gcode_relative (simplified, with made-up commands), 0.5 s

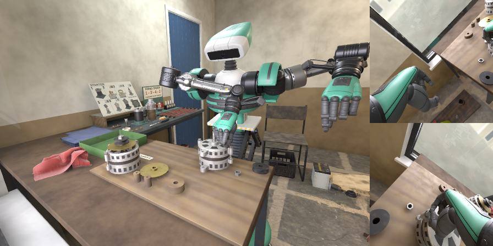R 414 130 100, -1 2 -100, 99 -13 -2, 0, tips 13 42 105, 19 50 107, 7 45 63, -10 43 56, -22 42 51. L 400 416 221, 0 1 -100, -98 21 0, 19, tips 15 -23 124, 15 -71 125, 6 -44 74, -10 -40 66, -21 -39 60. Base. Camera 1018 360 371, -79 -56 -25, -57 82 -5

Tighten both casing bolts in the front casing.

T1 G91 G1 X-0.5 Y0.2 Z0.6 A0.0 B0.0 C0.0 S13.1
T1 M100 (thumb) -3.1 -29.0 13.4
T1 M100 (index) -4.4 30.2 13.2
T1 M100 (middle) -0.2 -1.6 10.2
T1 M100 (ring) 0.3 -2.2 8.0
T1 M100 (little) 0.6 -1.4 6.4
T2 G91 G1 X0.0 Y0.0 Z0.0 A0.0 B0.0 C0.0 S19.2
